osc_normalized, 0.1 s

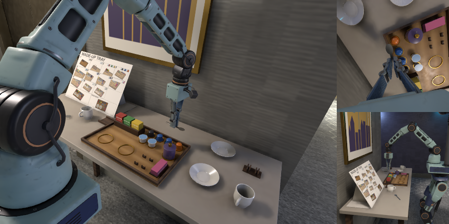R 559 -23 107, 0 1 -100, -100 10 0, 7. Base. Camera -70 -339 521, 77 43 -46, 53 -84 10

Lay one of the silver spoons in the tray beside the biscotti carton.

[-0.060, 0.000, 0.000, -0.001, 0.003, 0.110, 0.93, 0.000, 0.000, 0.000]
